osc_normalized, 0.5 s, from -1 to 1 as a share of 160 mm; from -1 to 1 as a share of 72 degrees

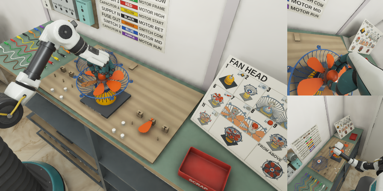R 499 -384 163, -1 0 -100, 60 -80 0, 27, tips 17 26 124, 23 69 125, 6 68 125, -10 40 63, -21 39 57. Base. Camera 18 -861 731, 60 35 -72, 52 -85 1

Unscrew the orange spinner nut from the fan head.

[-0.001, -0.003, -0.001, -0.001, -0.005, 0.782, 0.74, -0.012, 0.006, 0.005, 0.006, -0.011, 0.001, -0.001, -0.007, 0.003, 0.001, -0.001, -0.030, -0.004, 0.005, -0.023, 0.000, 0.000, 0.000]
